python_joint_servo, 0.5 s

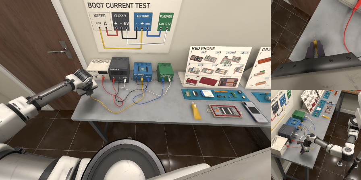R joints -76 100 99 117 -69 -70 -75, 737 184 74, 38 21 -90, 47 -88 -1, 11. Torso joints 631. Camera 246 -18 600, 64 -15 -76, -24 -97 0
arm.servo_j([-1.323, 1.747, 1.725, 2.046, -1.213, -1.221, -1.316])
arm.gripper.move(0.011)
torso.move(0.631)

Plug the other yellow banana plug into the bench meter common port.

arm.servo_j([-1.238, 1.697, 1.718, 1.824, -1.327, -1.070, -0.800])
arm.gripper.move(0.000)
